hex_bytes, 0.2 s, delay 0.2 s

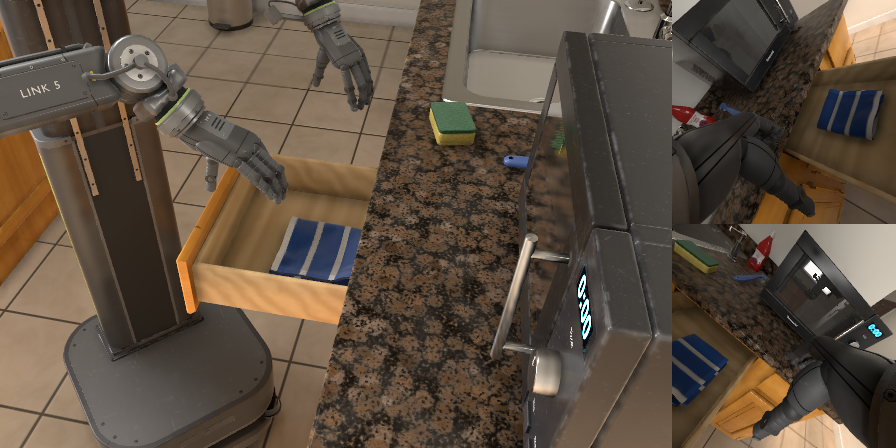R -109 523 654, 14 99 -3, 97 -14 -20, 81, tips 13 -11 103, 18 88 105, 3 90 105, -11 90 102, -24 88 85. L 10 569 976, -3 100 2, -70 -4 71, 81, tips 13 11 103, 18 -89 104, 3 -90 106, -10 -90 102, -24 -88 86. Camera 1545, 1 67 74, 100 -2 0

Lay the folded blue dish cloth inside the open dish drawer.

done
